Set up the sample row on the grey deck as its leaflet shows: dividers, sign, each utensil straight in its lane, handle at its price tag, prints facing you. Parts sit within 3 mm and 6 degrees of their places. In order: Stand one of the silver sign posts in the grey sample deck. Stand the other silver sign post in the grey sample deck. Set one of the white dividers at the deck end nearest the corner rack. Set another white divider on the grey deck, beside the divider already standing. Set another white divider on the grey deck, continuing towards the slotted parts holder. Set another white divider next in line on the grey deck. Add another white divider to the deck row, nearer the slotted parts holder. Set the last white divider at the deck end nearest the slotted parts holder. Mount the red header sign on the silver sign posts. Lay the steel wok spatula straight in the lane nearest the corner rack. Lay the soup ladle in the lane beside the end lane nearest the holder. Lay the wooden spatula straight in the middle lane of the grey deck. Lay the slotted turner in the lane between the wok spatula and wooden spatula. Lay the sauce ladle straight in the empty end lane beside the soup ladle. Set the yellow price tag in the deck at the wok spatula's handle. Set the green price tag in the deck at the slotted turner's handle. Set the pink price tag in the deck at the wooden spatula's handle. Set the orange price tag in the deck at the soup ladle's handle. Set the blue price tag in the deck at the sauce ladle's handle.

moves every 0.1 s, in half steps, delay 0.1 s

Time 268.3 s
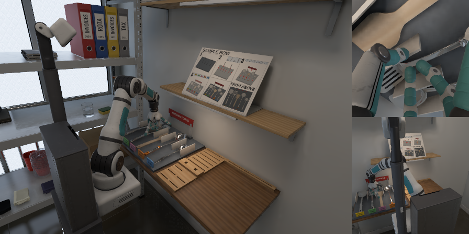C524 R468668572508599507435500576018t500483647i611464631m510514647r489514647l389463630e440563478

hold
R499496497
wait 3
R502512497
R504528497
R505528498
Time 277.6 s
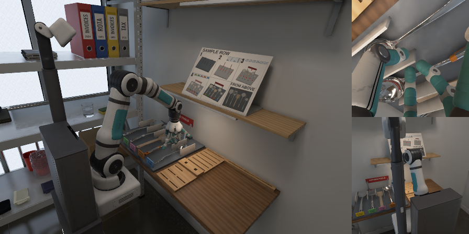C524 R506663520503600503434500575018t500483647i611464631m510514647r489514647l389463630e446551450

R561520477507500492500
R547516490507500492500
R525508496
hold
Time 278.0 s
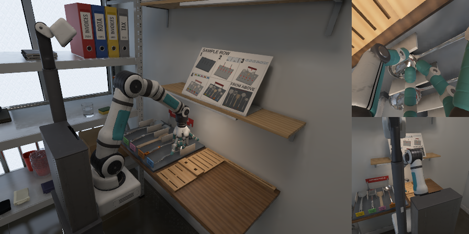C524 R516667517507600507434500575018t500483647i611464631m510514647r489514647l389463630e450552451

hold
hold
R501514498
R504530497
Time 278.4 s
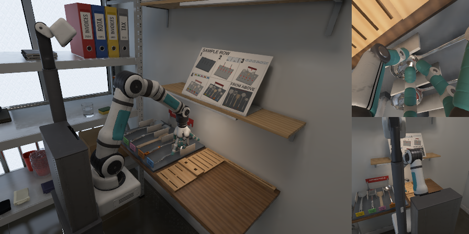C524 R516667517507599507434500575018t500483647i611464631m510514647r489514647l389463630e450552451

R505532498
R505522496
R504510493501500498500
R505502491
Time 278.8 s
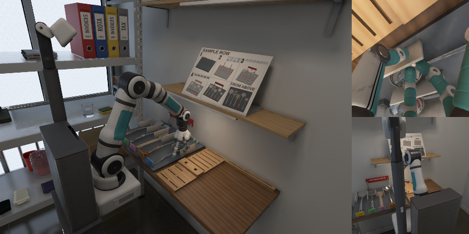C524 R517674517508599507434500575018t500483647i611464631m510514647r489514647l389463630e453554453

R506498490
R506498490
hold
R501498498
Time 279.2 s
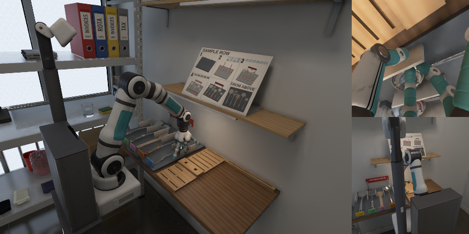C524 R518674515508599507434500575018t500483647i611464631m510514647r489514647l389463630e453554453

R496494503
R495488504
R496476503
R498470499
